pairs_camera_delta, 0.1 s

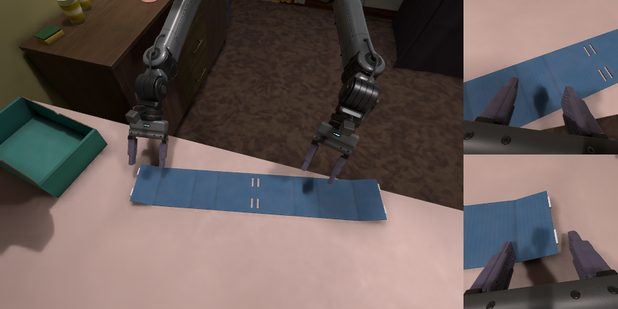R -244 22 701, -13 97 19, -99 -12 -5, 74. L 226 46 633, -35 89 29, -81 -44 38, 61. Base. Camera 641, 0 -54 -84

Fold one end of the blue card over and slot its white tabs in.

R: position x=+0 y=+0 z=+0 rotation rx=-0.3 ry=+0.4 rz=+0.0 | L: position x=-60 y=+23 z=+2 rotation rx=+1.7 ry=+4.5 rz=+12.8 grip=-1
